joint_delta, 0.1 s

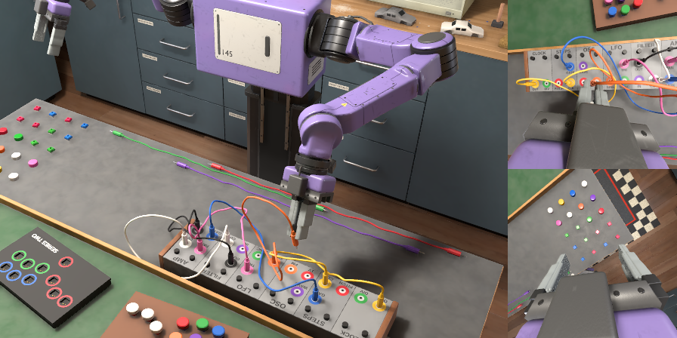R joints 67 117 135 129 65 101 -168, 355 -476 247, 39 -18 -90, -43 -90 0, 94. L joints 126 63 50 99 -76 -67 37, 596 370 141, 50 4 -86, -23 -95 -18, 10. Torso joints 731. Base. Camera 1394 691 972, -70 -37 -62, -46 89 0

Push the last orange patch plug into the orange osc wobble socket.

L453531502524415597605490 B500500500
